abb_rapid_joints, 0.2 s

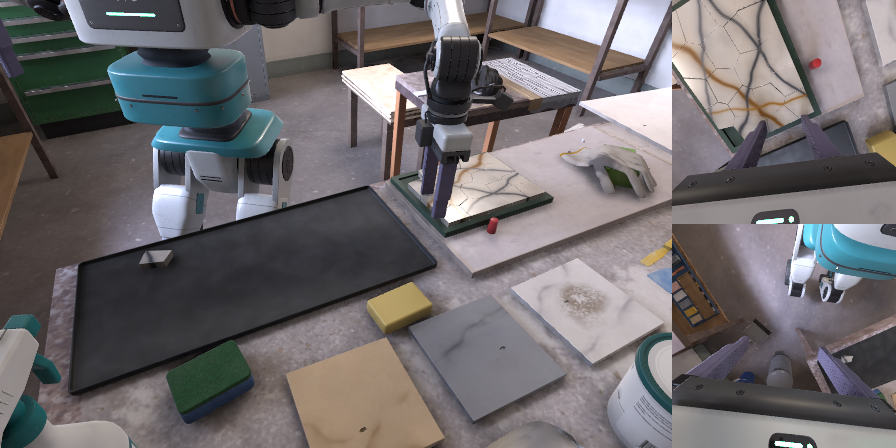R joints 133 49 -98 120 -54 98 -109, 321 -189 291, 0 0 -100, 0 100 0, 128. L joints 85 116 -96 109 -91 80 101, 226 582 49, 0 0 -100, 95 31 0, 64. Torso joints 303. Camera 870 540 508, -75 -17 -64, -21 98 -2
T_ROB_R: MoveAbsJ [132.8,49.3,-97.9,120.0,-53.5,97.7,-108.8], vmax, fine, tool0;
T_ROB_R: g_MoveTo 128.0;
T_ROB_L: MoveAbsJ [85.2,115.5,-95.5,109.2,-91.3,79.9,101.5], vmax, fine, tool0;
T_ROB_L: g_MoveTo 64.2;
Set_torso [303.2];

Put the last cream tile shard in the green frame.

T_ROB_L: MoveAbsJ [85.2,115.6,-95.0,109.3,-91.1,80.4,101.5], vmax, fine, tool0;
